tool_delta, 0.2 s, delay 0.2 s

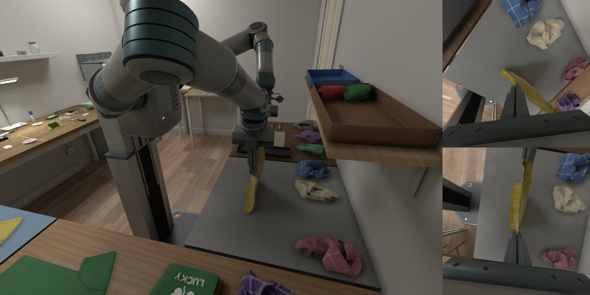R 90 417 619, 3 99 12, 96 0 -28, 2. L 149 417 824, -9 95 -29, 55 -20 -81, 2. Camera 1377, -2 46 89, 100 5 0

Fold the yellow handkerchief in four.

R497535535500499500498 L531519534501502501501
